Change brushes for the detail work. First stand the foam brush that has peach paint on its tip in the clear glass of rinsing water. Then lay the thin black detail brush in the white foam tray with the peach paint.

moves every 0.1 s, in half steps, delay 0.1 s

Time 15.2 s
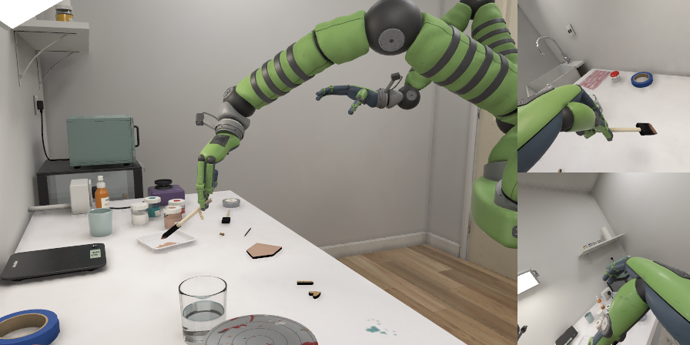C510 R563506596420530447439464571118t515472641i523610644m506610644e679427618 L475555474487599494520508598000t517462645i514443644m507467571e565469456

L517444355492512467500
L517444355494512466500
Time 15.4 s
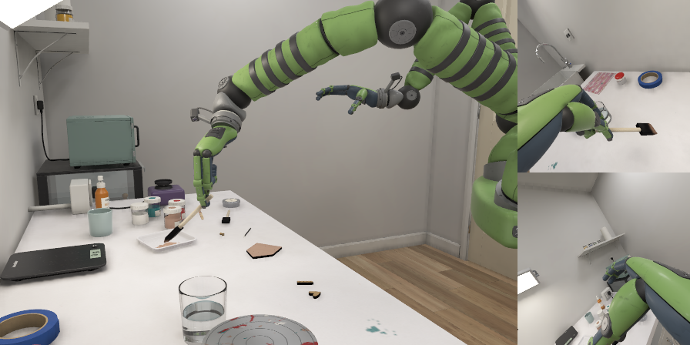C510 R563506596420530447439464571118t515472641i523610644m506610644e679427618 L477551463496600493524508597000t517462645i514443644m507467571e568466451

L518446357494512466500
L518450357492512464500
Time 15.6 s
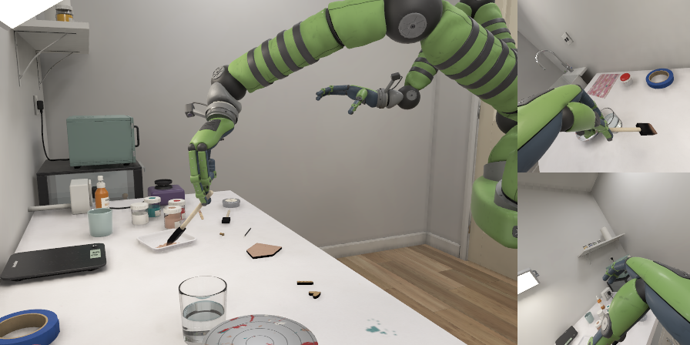C510 R563506596420530447439464571118t515472641i523610644m506610644e679427618 L478547451504599491528508596000t517462645i514443644m507467571e570465446

L518458357490514461500
L515468362490516458500
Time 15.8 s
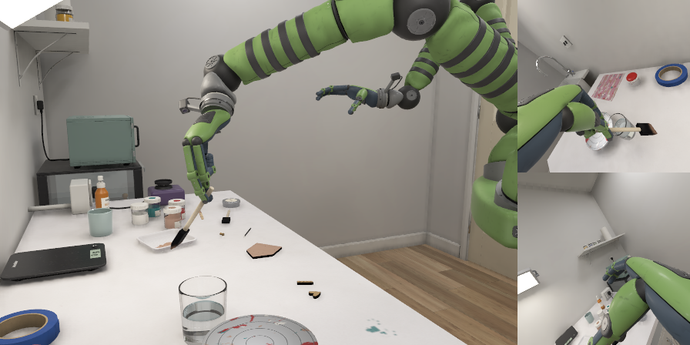C510 R563506596420530447439464571118t515472641i523610644m506610644e679427618 L480543440514599489531506595000t517462645i514443644m507467571e571464443

L514482379490516458500
L511494400493514461500
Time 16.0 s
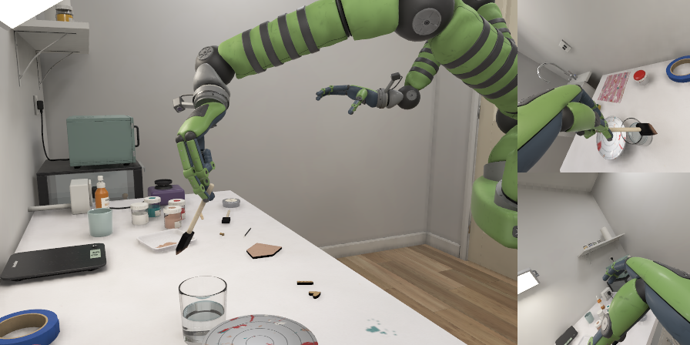C510 R563506596420530447439464571118t515472641i523610644m506610644e679427618 L482540429524596486536505593000t517462645i514443644m507467571e571466440

L509500428494512468500
L508502451494508478500
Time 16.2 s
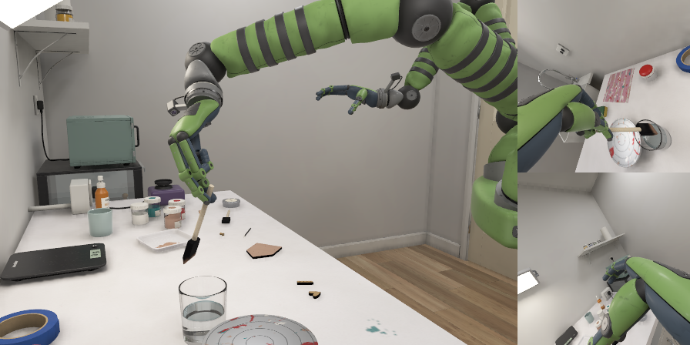C510 R563506596420530448439464571118t515472641i523610644m506610644e679427618 L484539420534593483540502592000t517462645i514443644m507467571e570469439

hold
hold
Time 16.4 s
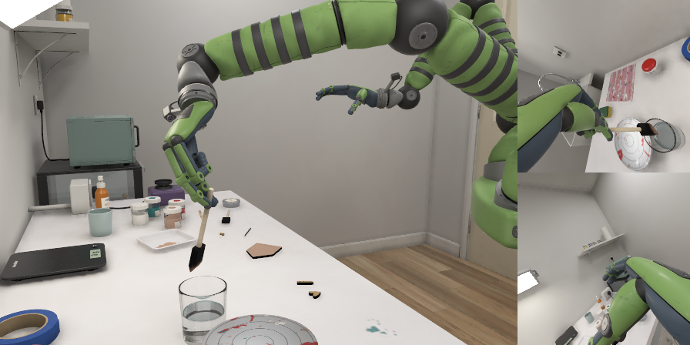C510 R563506596420530448439464571118t515472641i523610644m506610644e679427618 L484539415540590481543500590000t517462645i514443644m507467571e568471439

hold
hold
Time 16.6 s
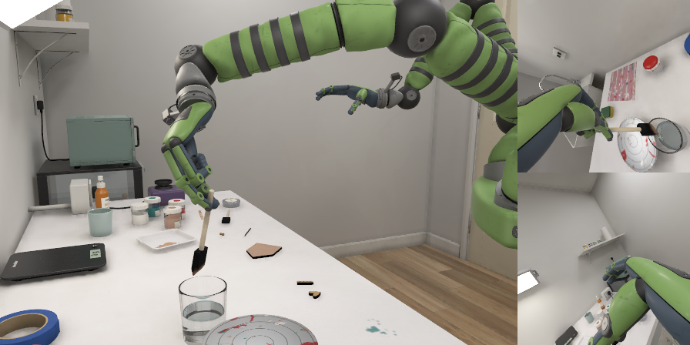C510 R563506596420530447439464571118t515472641i523610644m506610644e679427618 L485540413542589480543500590000t517462645i514443644m507467571e568472439

hold
L503496500500500500500
L503498500i502511496m500499497
L501510502t499494500i501509497
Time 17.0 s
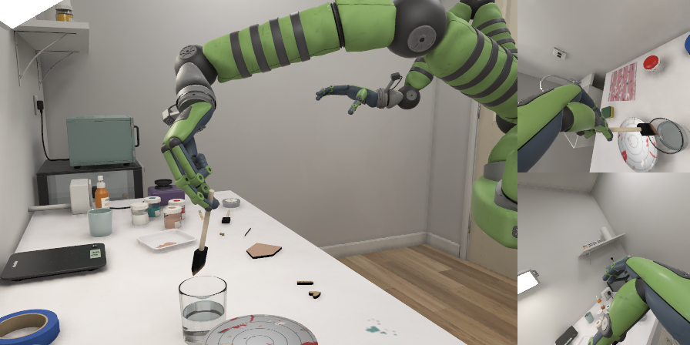C510 R563506596420530447439464571118t515472641i523610644m506610644e679427618 L485540413542588480543500590000t517462645i514443644m507467571e568472439

L500532506t499495500i501508498
L498556507t499496500i501507498m500499498
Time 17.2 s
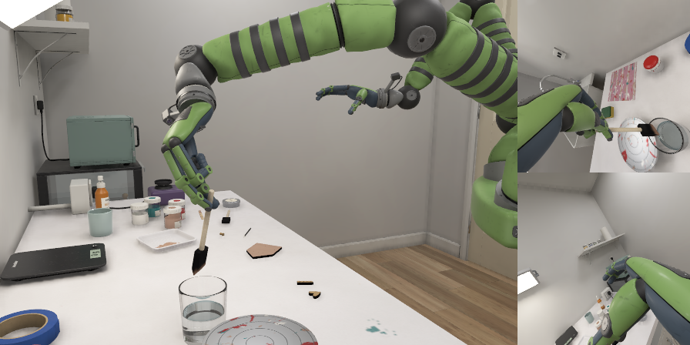C510 R563506596420530447439464571118t515472641i523610644m506610644e679427618 L485540413542588480543500590000t517462645i515443644m507467571e568472439

L497576508t499496500i501506498m500498499
L498586510t499497500m500498500
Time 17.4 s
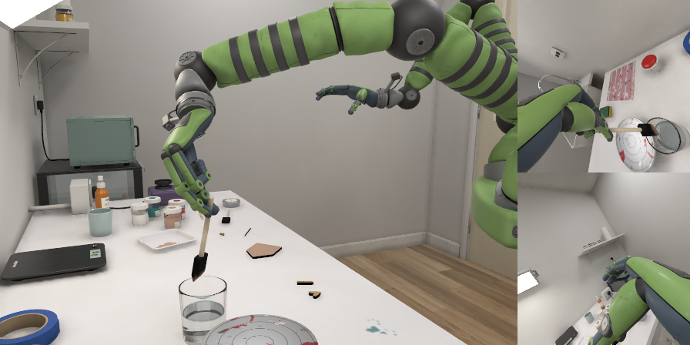C510 R563506596420530448439464571118t515472641i523610644m506610644e679427618 L484543414542588480543500590000t517462646i515443645m506467571e567474439

L496588511i501505498m500499501
L498580510501502502500m501500501
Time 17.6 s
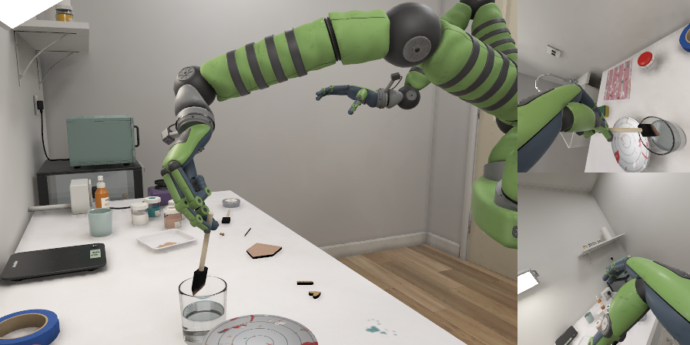C510 R563506596420530448439464571118t515472641i523610644m506610644e679427618 L484550414542588480543500590000t517462646i515443645m506466571e566477439

L498566507m501500502
L501552504i500505498
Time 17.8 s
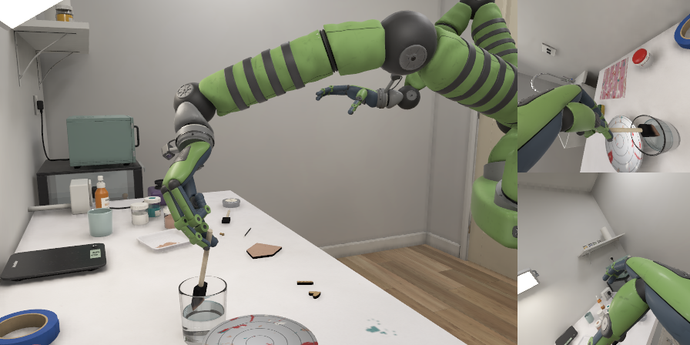C510 R563506596420530448439464571118t515472641i523610644m506610644e679427618 L483557415542588480543500590000t517462646i515442645m506466572e564480439

L503538503t499498499m500499502
L503526500
